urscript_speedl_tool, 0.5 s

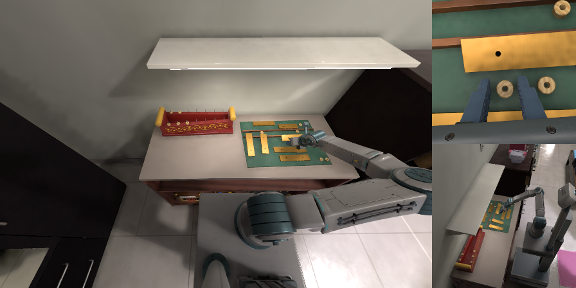R 480 751 527, -2 86 50, 100 -1 5, 32. Base. Camera 775, 0 82 57, 100 0 0

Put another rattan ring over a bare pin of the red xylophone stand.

speedl(in_tool([0.020, 0.000, -0.033, 0.00, 0.00, 0.00]), a=5)
rq_move(217)
set_base([0.000, 0.000, 0.000])
